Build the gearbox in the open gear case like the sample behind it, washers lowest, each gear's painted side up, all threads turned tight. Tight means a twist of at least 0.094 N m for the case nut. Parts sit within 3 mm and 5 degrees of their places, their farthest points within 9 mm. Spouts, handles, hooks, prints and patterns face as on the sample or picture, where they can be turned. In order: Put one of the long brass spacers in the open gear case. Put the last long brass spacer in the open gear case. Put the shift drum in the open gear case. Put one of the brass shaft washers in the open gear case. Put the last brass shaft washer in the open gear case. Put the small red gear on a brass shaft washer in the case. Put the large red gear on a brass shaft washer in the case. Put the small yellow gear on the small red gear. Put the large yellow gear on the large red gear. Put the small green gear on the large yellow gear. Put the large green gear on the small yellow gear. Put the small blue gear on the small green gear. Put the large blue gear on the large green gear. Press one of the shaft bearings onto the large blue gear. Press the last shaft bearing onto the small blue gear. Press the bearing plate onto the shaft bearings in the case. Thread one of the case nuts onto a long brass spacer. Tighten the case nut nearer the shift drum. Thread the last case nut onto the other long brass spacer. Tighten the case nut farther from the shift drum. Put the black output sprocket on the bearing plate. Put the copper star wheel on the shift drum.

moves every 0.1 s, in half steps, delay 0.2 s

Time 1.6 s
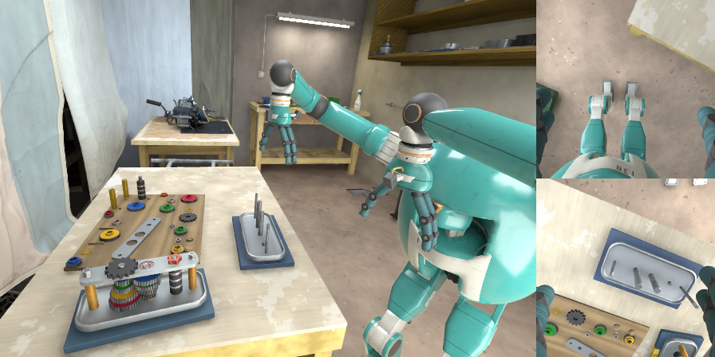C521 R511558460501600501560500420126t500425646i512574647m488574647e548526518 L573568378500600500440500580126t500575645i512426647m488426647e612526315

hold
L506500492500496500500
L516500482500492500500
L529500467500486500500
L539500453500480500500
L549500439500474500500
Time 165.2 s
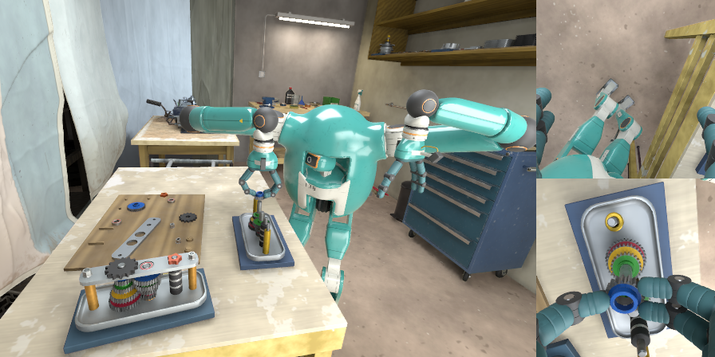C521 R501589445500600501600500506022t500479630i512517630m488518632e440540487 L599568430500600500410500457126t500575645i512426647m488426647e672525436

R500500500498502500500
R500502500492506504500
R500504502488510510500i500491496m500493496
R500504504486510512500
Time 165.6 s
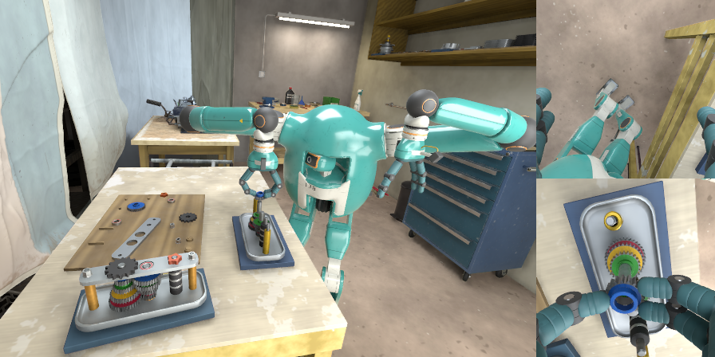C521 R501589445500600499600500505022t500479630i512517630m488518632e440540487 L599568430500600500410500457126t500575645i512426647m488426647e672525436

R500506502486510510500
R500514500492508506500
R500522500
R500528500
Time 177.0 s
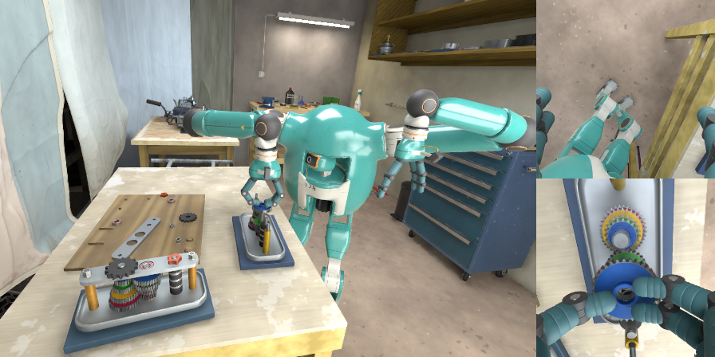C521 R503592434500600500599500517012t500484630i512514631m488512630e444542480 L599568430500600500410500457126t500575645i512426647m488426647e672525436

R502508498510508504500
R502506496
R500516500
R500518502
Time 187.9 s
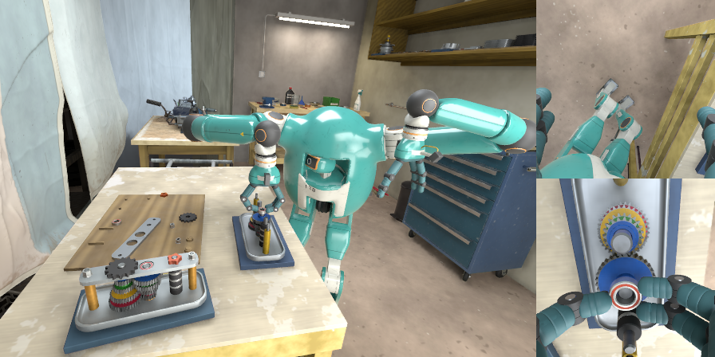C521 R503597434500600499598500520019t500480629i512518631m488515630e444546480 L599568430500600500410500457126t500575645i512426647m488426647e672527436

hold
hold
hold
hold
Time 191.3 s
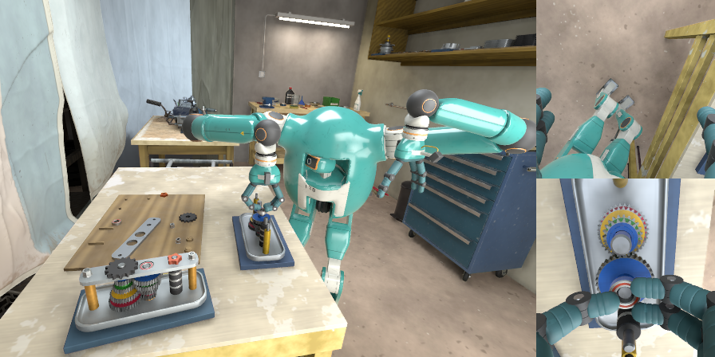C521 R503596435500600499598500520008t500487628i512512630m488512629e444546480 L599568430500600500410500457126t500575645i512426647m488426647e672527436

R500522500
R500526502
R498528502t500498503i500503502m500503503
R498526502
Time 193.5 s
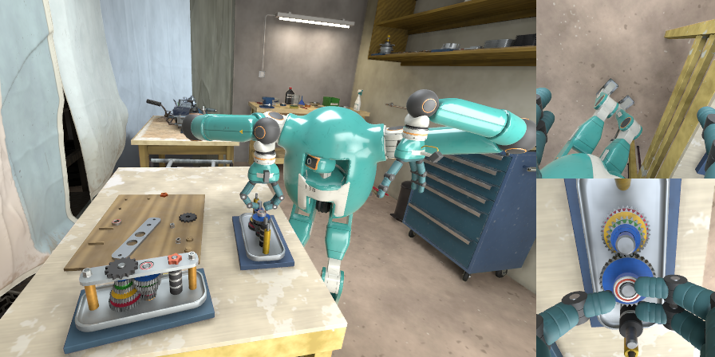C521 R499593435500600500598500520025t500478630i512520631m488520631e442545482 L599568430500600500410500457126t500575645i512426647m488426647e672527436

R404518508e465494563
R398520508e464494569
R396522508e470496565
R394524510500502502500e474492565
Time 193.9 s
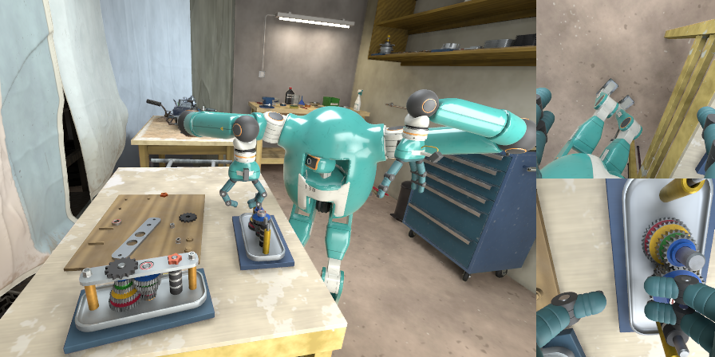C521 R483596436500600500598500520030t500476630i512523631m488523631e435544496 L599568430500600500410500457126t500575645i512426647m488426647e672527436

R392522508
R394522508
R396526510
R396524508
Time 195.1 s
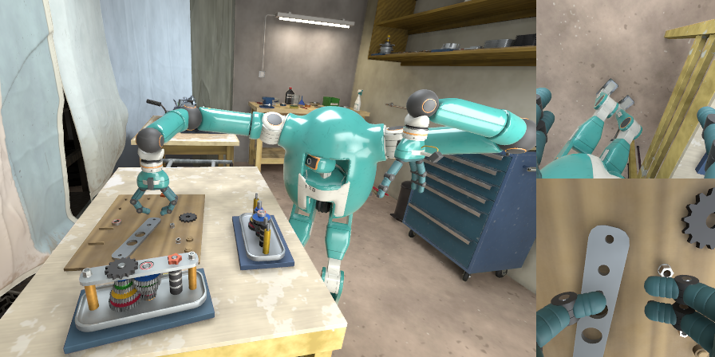C521 R415611443501600500598499519030t500475630i512523631m488523631e428545515 L599568430500600500410500457126t500575645i512426647m488426647e672527436

R410520508
R424516506
R444512505500502502500
R462508503
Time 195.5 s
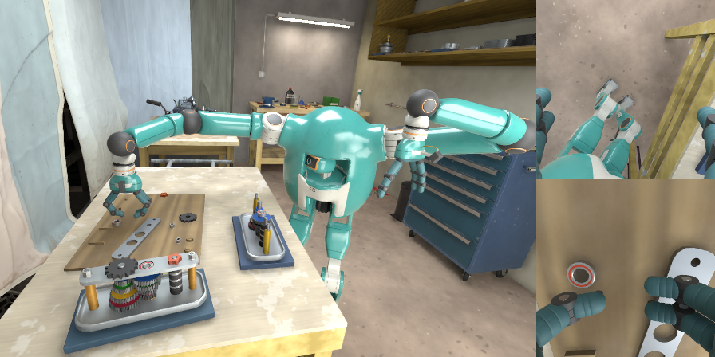C521 R394615445501600500598499519030t500475630i512523631m488523631e429550509 L599568430500600500410500457126t500575645i512426647m488426647e672527436

R480504502
hold
hold
R500500500500500500500
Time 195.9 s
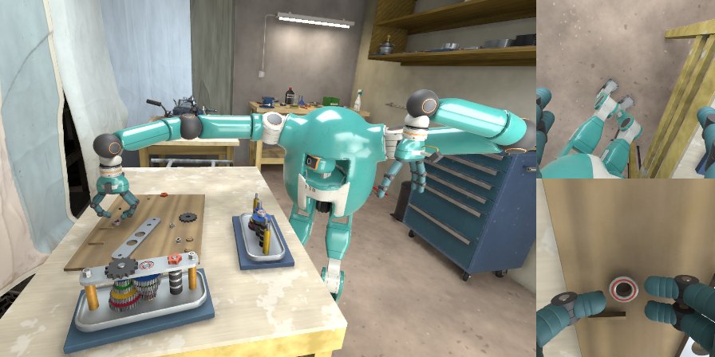C521 R388617445500600500598500518030t500475630i512523631m488523631e430551506 L599568430500600500410500457126t500575645i512426647m488426647e672527436

hold
hold
R500508496
R500516494
R500520494
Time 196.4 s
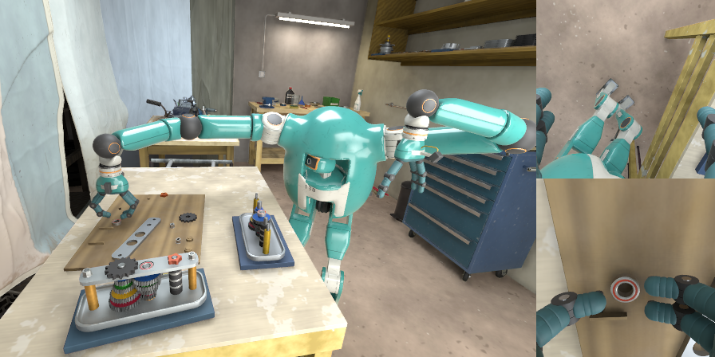C521 R387617445500600500598500518030t500475630i512523631m488523631e430552506 L599568430500600500410500457126t500575645i512426647m488426647e672527436

R500516498
R500512500
R500508500
hold
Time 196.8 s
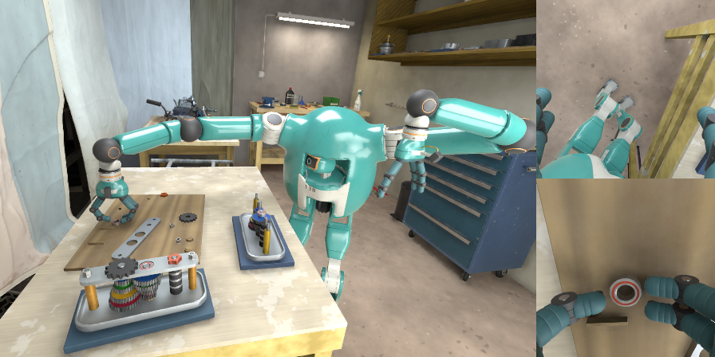C521 R387620445500600500598500518030t500475630i512523631m488523631e431554505 L599568430500600500410500457126t500575645i512426647m488426647e672527436

R500502500
hold
hold
Rt500506500i500495500m500495500
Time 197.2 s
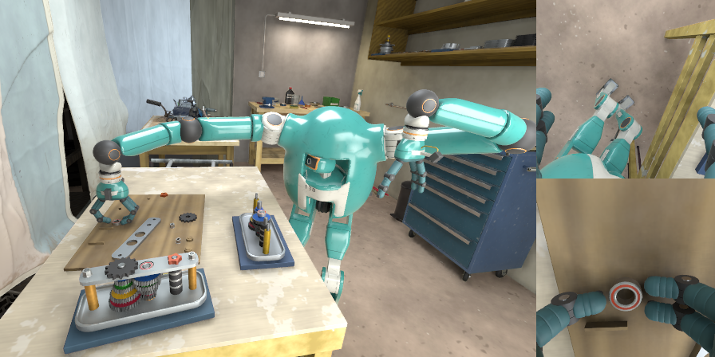C521 R387621444500600500598500518030t500475630i512523631m488523631e431554505 L599568430500600500410500457126t500575645i512426647m488426647e672527436

Rt500507500
Ri500494500m500495500
Ri500494500m500495500
Rt500497500i500500499m500495500
Rt500500498i500497498m500498499
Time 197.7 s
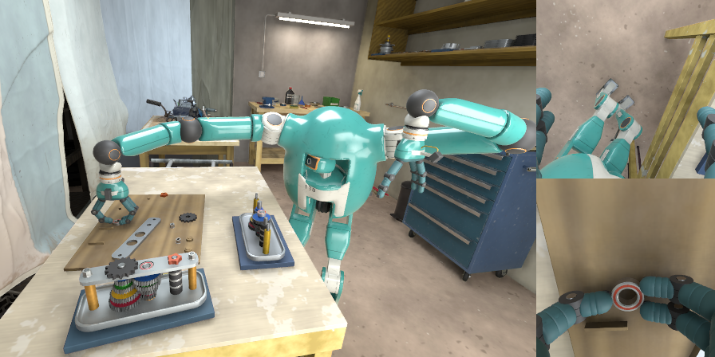C521 R387621445500600500598500518020t500481630i512518632m488518631e431554505 L599568430500600500410500457126t500575645i512426647m488426647e672527436

Rt500506496i500494497m500495497
Rt500509495i500492496m500495496
R500498500t500507497i500494497m500496497
R502488500t500508496i500493497m500495497
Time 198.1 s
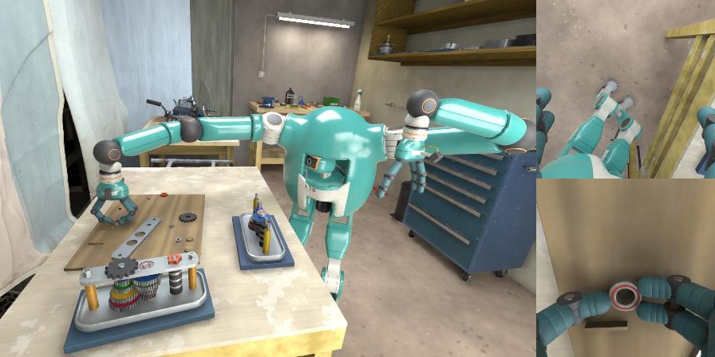C521 R387621444500600500598500518019t500480629i512517630m488516631e431554505 L599568430500600500410500457126t500575645i512426647m488426647e672527436

R508474500
R524460501t500509496i500492497m500493497
R546452501
R574454502e489460544
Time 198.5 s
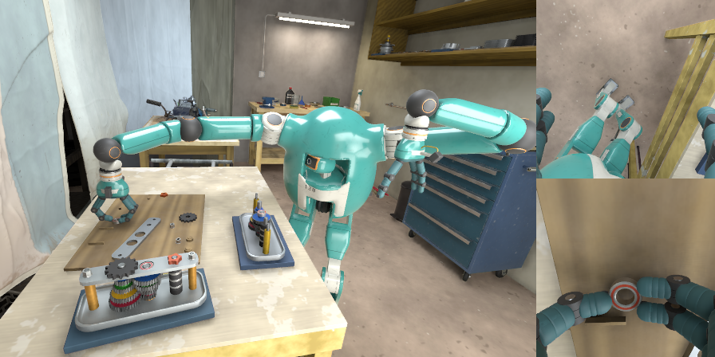C521 R389618445500600500598500518019t500480629i512516630m488517630e430551507 L599568430500600500410500457126t500575645i512426647m488426647e672527436

R596464502e491460544
R608474502t500510495i500491496m500492496
R612478503t500511494i500490495m500491495
R612478503500498498500t500512493m500490495
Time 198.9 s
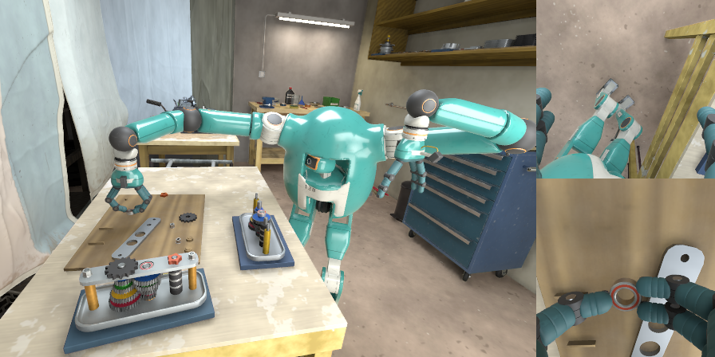C521 R405609445499600500598501518019t500480629i512516631m488517631e428543517 L599568430500600500410500457126t500575645i512426647m488426647e672527436

R612478501t500513493i500489494m500489495
R610478501
R612478503t500511494i500490495m500491496
R612478503t500512493i500489494m500490495
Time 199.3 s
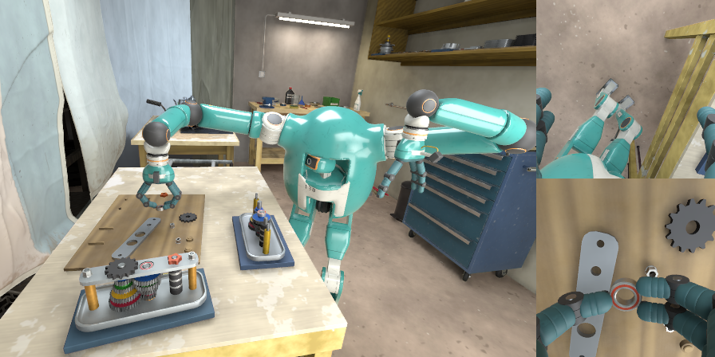C521 R429604445499600500598501519019t500481630i512516631m488517631e428541519 L599568430500600500410500457126t500575645i512426647m488426647e672527436

R610478501t500513493e507494474
R610478501t500511494i500490495m500491495
R610478501t500509495i500492496m500492496
R612478503
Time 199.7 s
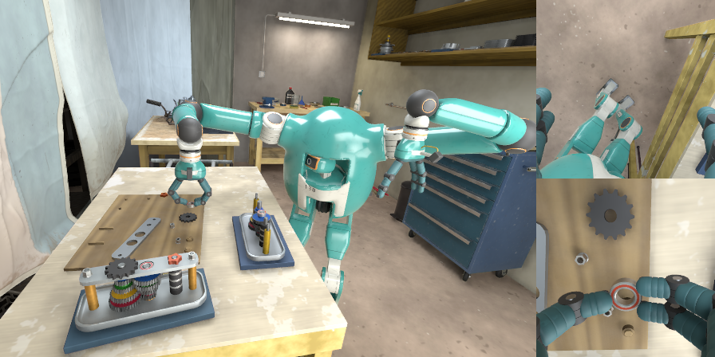C521 R453599445499600500598501519019t500481630i512516631m488517631e429540515 L599568430500600500410500457126t500575645i512426647m488426647e672527436

R610478503
R610478503
R608478500500498498500
R598482500e530502431
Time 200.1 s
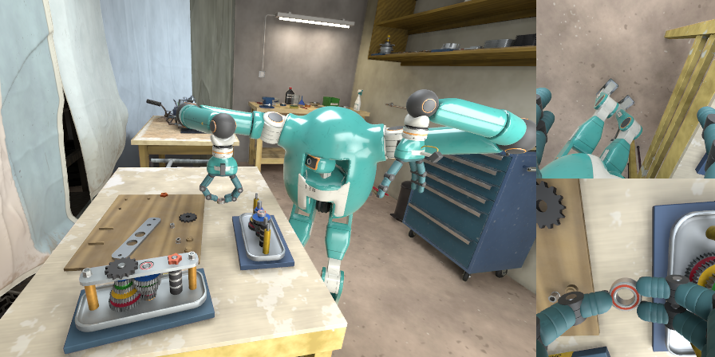C521 R477594445499600500598501519019t500480630i512516631m488517631e432542502 L599568430500600500410500457126t500575645i512426647m488426647e672527436

R584486502e531494439
R564492501e527500451
R542498501e519502468
R520504500
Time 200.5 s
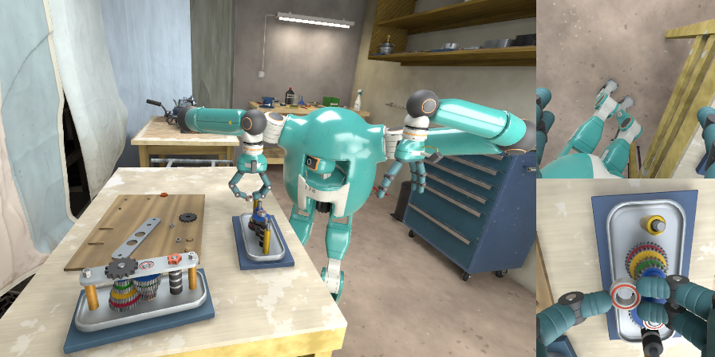C521 R497591445500600500598500520019t500481630i512516631m488516631e438542489 L599568430500600500410500457126t500575645i512426647m488426647e672527436

hold
R500502500
R500498500
hold
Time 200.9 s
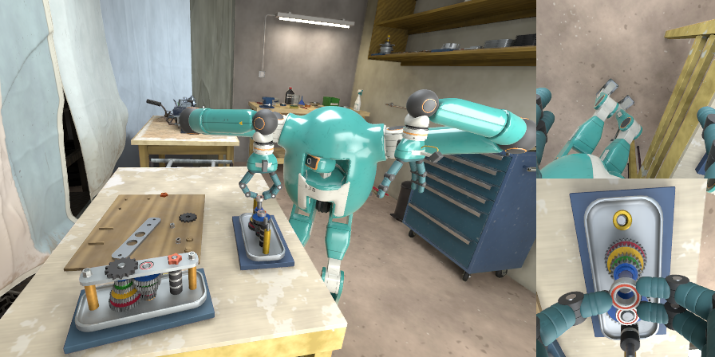C521 R501591445500600500598500520019t500481630i512516631m488516631e439542487 L599569430500600500410500457126t500575645i512426647m488426647e672527436

hold
R500502500
R500504500
R500508500
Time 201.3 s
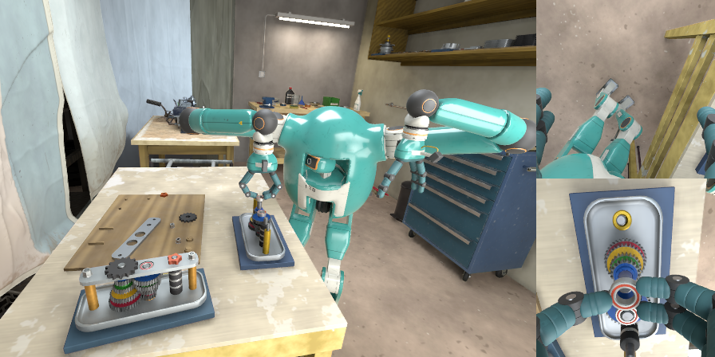C521 R501591445500600500598500520019t500481630i512516631m488516631e439542487 L599568430500600500410500457126t500575645i512426647m488426647e672527436

R500510500
R500510500
R500510500
R500512500
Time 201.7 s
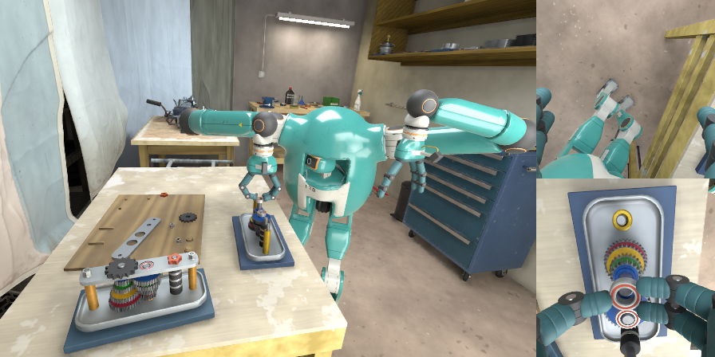C521 R501593445500600500598500520019t500480630i512516631m488516631e439543487 L599568430500600500410500457126t500575645i512426647m488426647e672527436

R500514500t500510495i500491495m500492496
R500512500
R500512500t500509496i500492496m500493497
R500500500t500510495i500491496m500492496
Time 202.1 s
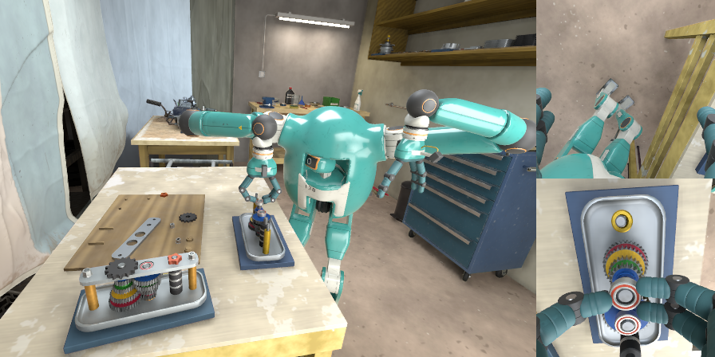C521 R501595445500600500598500520019t500480630i512516630m488516631e439544487 L599568430500600500410500457126t500575645i512426647m488426647e672527436

Rt500511494i500490495
Rm500491495
hold
hold
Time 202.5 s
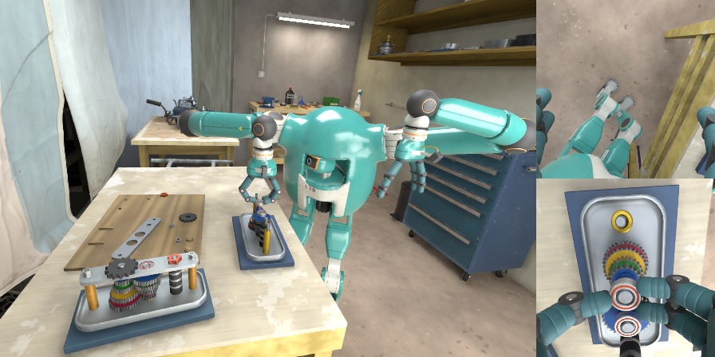C521 R501595445500600500598500520019t500480630i512516631m488516631e439544487 L599568430500600500410500457126t500575645i512426647m488426647e672527436

hold
Rt500509495i500492496m500492496
Rt500504498i500496498m500497498
Rt500499500i500501500m500501500
Rt500498500i500502500m500502500
Rt500497500i500503500m500503500
Rt500498500i500503500m500503500
hold
Rt500501500
hold
R500492498
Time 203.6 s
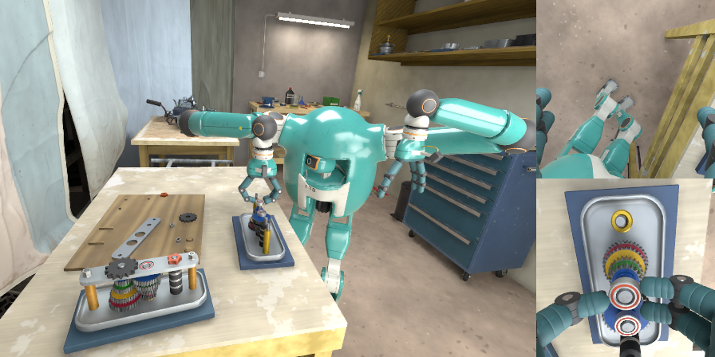C521 R501595445500600500598500520024t500478630i512520631m488520631e439544487 L599568430500600500410500457126t500575645i512426647m488426647e672527436

R498484498
R500486500
R500494500
hold
hold
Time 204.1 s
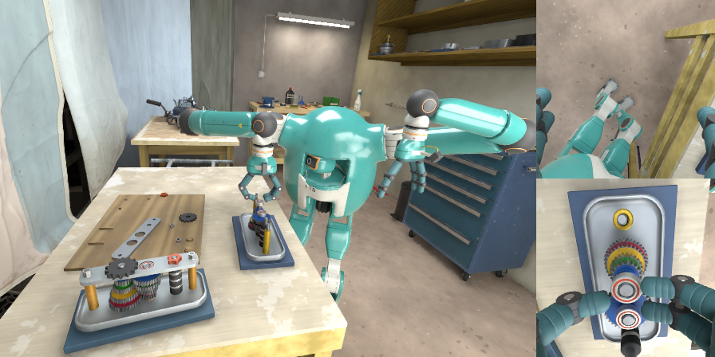C521 R501592445500600500598500520024t500479630i512520631m488520631e439543487 L599568430500600500410500457126t500575645i512426647m488426647e672527436

Rt500503500i500497500m500497500
Rt500505500i500495500m500495500
Rt500505500i500495500m500495500
Rt500504500i500495500m500495500
Rt500499500i500499500m500499500
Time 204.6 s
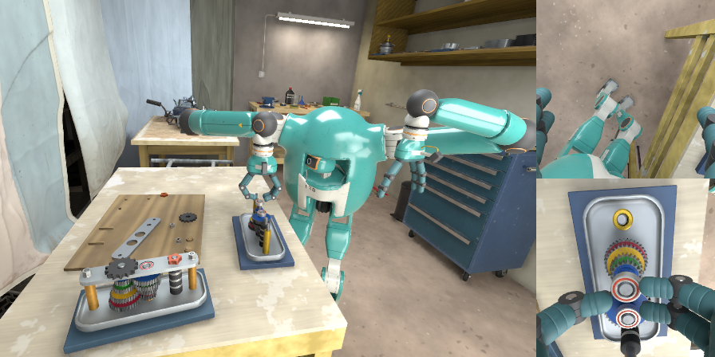C521 R501592445500600500598500520017t500482630i512517631m488517631e439543487 L599568430500600500410500457126t500575645i512426647m488426647e672527436

Rt500502498i500497498m500496498
Rt500499499i500499499m500499499
R500504500t500503498i500497499m500496498
R500510500t500501501i500500501m500501501
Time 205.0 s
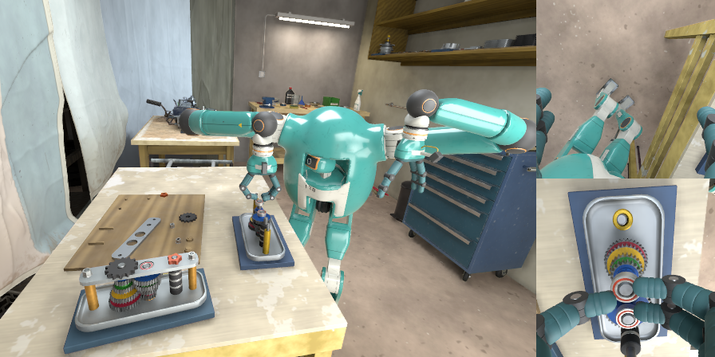C521 R501592445500600500598500520011t500485629i512513630m488513630e439543487 L599568430500600500410500457126t500575645i512426647m488426647e672527436

R500514500t500501500i500499500m500499500
R500514500t500500501i500501501m500501501
R500514500m500501501
R498518500t500500501
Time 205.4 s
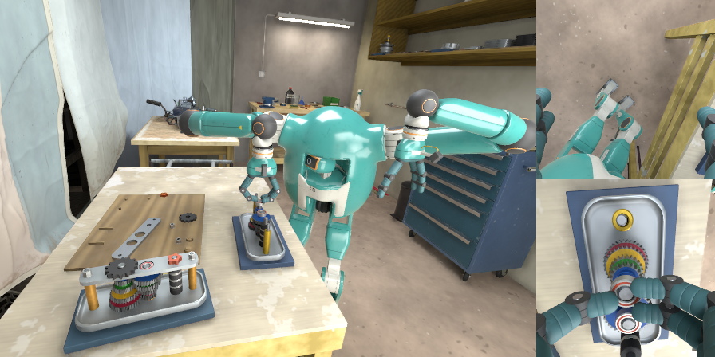C521 R501594445500600500598500520008t500486629i512512629m488511630e439544487 L599568430500600500410500457126t500575645i512426647m488426647e672527436

R498522500i500502502m500502502
R500524502
R500526502t500499503i500502503m500503502
R500526502
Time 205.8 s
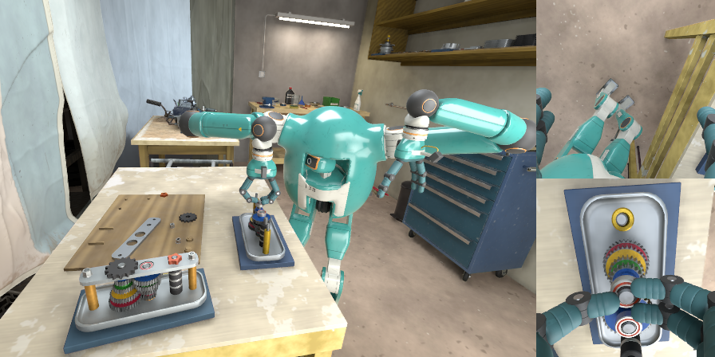C521 R501596445500600499598500520008t500487628i512512629m488512630e439545487 L599568430500600500410500457126t500575645i512426647m488426647e672527436

R500526502
R500526502t500499503m500503502
R500526502i500503503
Ri500503504m500503503
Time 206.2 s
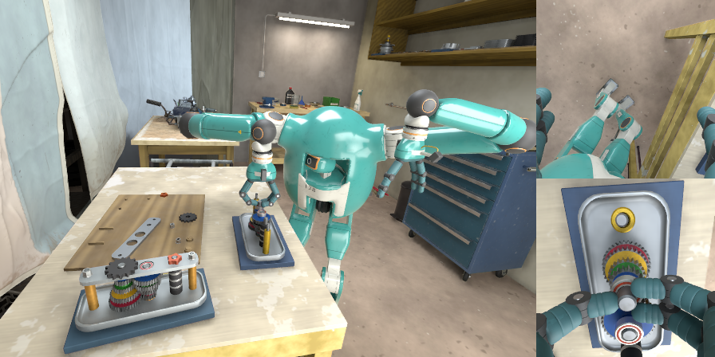C521 R500598445500600499598500520009t500486628i512512629m488512629e439546488 L599568430500600500410500457126t500575645i512426647m488426647e672527436

Rt500499502i500502502m500501502
Rt500501500i500499501m500499500
R500526502t500503499i500498500m500498500
R500526502i500498500m500498500
R500528502t500504500i500497501m500498500
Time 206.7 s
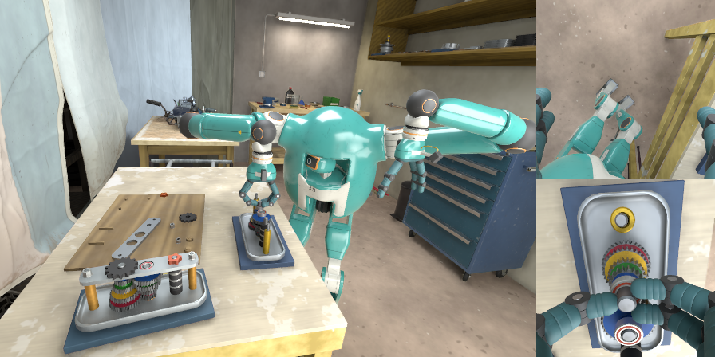C521 R501598445500600499598500520008t500486627i512512628m488511628e439546488 L599569430500600500410500457126t500575645i512426647m488426647e672527436

Rt500504500m500499501
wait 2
R500512502
R500498502
R500488500
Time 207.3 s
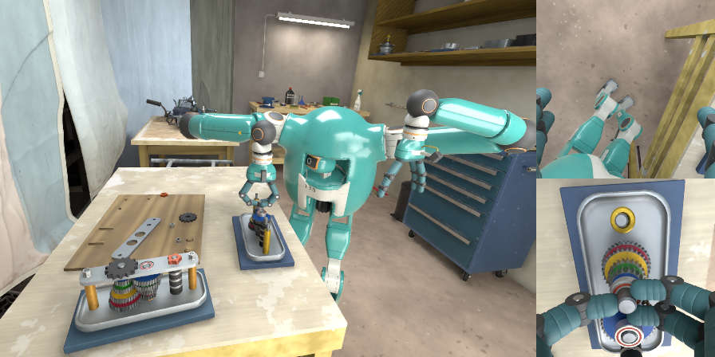C521 R500598445500600499598500520006t500487626i512511627m488508627e439546488 L599569430500600500410500457126t500575645i512426647m488426647e672527436

R502480502t500502500i500498500m500501500
R502480502t500503499i500497499m500500501
Rt500502500i500498500m500500501
Ri500500501m500501501
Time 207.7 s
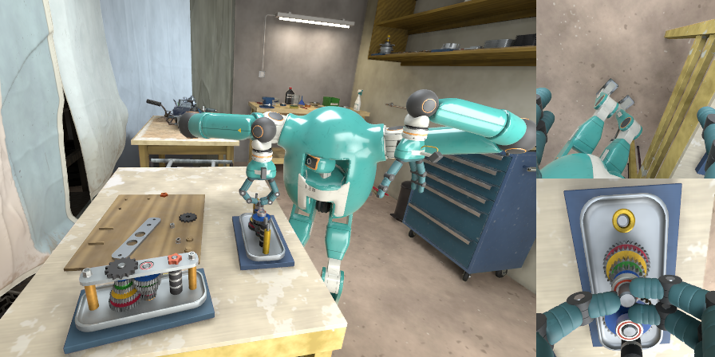C521 R500595445500600500598500520005t500487628i512510629m488509629e439545487 L599568430500600500410500457126t500575645i512426647m488426647e672527436

Rt500501500i500501501
R502500500
R502490500t500498501i500503501m500503501
R500480500t500494501i500507501m500507501
R500474498t500492501i500510501m500510501
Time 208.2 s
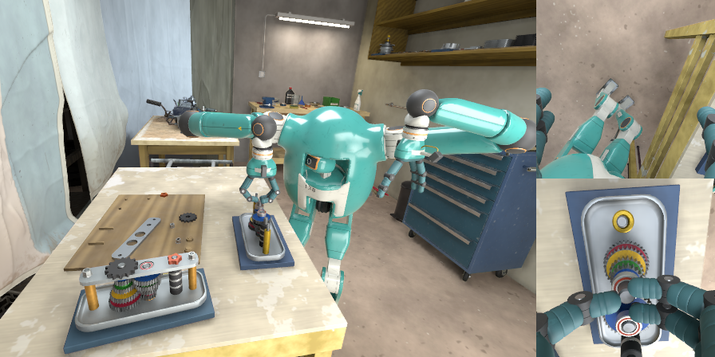C521 R501594445500600500598500520006t500487629i512511630m488510630e439544487 L599568430500600500410500457126t500575645i512426647m488426647e672527436

R500476500t500493500i500508500
R500486500
hold
hold
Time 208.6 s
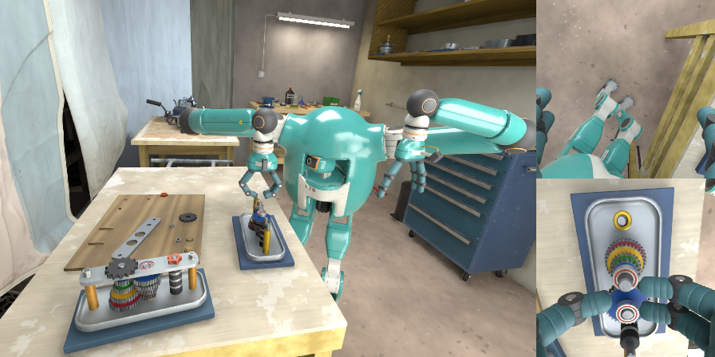C521 R501590445500600500598500520023t500479630i512520631m488520631e439542487 L599568430500600500410500457126t500575645i512426647m488426647e672527436

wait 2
Rt500494506i500506506m500506506
Rt500478515i500522515m500523515
Rt500464517i500541516m500541516
Rt500459510i500545509m500545509
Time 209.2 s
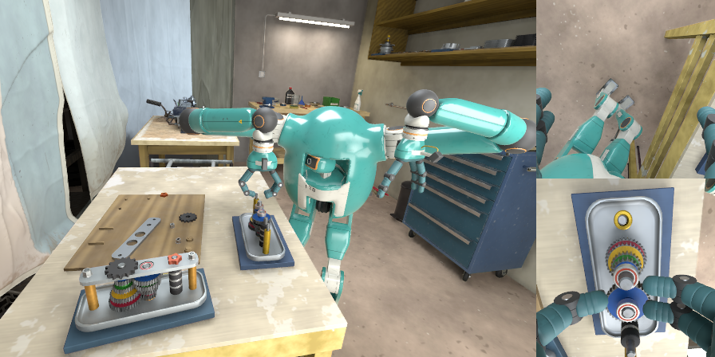C521 R501590445500600500598500520040t500471637i512528638m488528639e439542487 L599568430500600500410500457126t500575645i512426647m488426647e672527436

Rm500530501
Rt500482498i500515498m500514498
hold
Rm500502499
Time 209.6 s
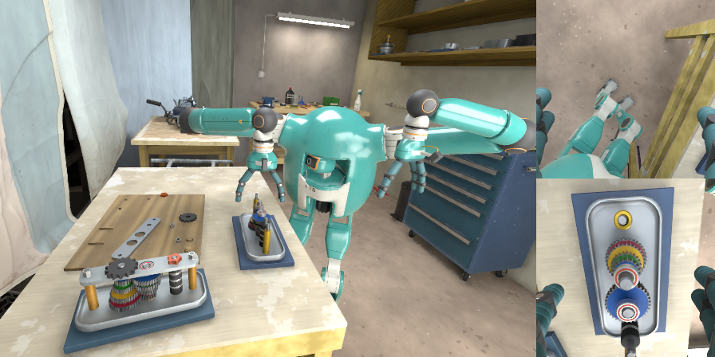C521 R501590445500600500598500520125t500429647i512573647m488572647e439542487 L599568430500600500410500457126t500575645i512426647m488426647e672527436

R498498500t500503499i500496499m500497499
R490484498t500512500i500488500m500489500
R478470495500502500500i500488500m500488500
R452476491500504500500t500510500i500489500m500489500
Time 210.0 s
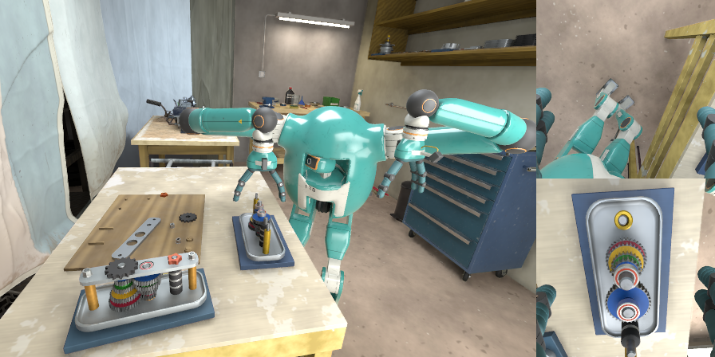C521 R500588445500600500598500520120t500431646i512568647m488568647e439542487 L599568430500600500410500457126t500575645i512426647m488426647e672527436

R426494484500508500500t500507500i500489500m500489500
R406512480500510500500t500505500i500489500m500489500e477496549
R398524478500510500500t500505500i500489500m500489500e479498550
R396530478500510502500t500506499i500489500m500489500e481504546
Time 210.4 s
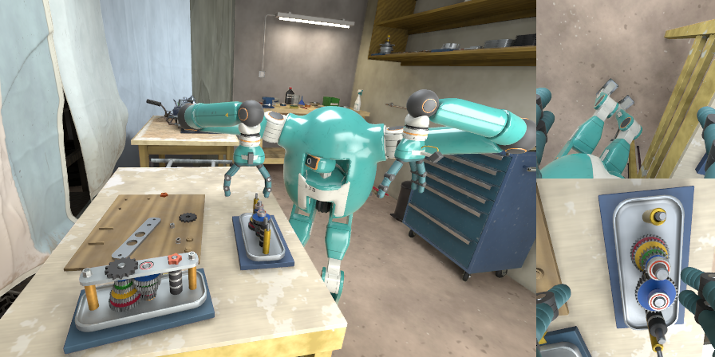C521 R486586442501600500599499515094t500442646i512553647m488553647e435540496 L599568430500600500410500457126t500575645i512426647m488426647e672527436

R396530478500510502500t500508499i500489500m500489500e485506538
R395530476500510500500t500508500i500488500m500489500e489504530
R395528476500510500500t500509500i500488500m500488500
R394528478498510502500t500509500i500488500m500488500
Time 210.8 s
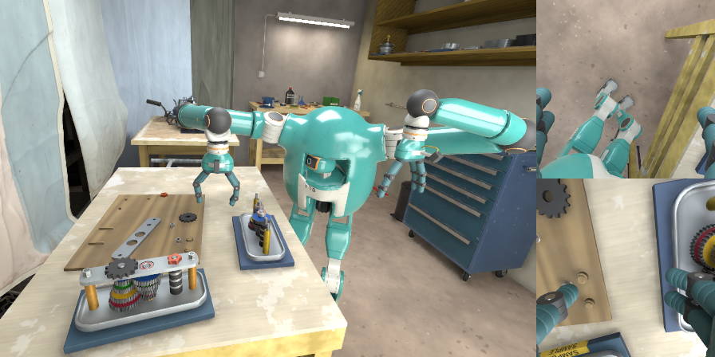C521 R463593437501600501600499508073t500450646i512540647m488540647e431541505 L599568430500600500410500457126t500575645i512426647m488426647e672527436

R394530478498510502500t500509500i500488500m500488500
R397530476500510502500t500510500i500495500m500494500
R399530476500510500500t500512500i500495500m500494500
R399530476500510500500t500512500
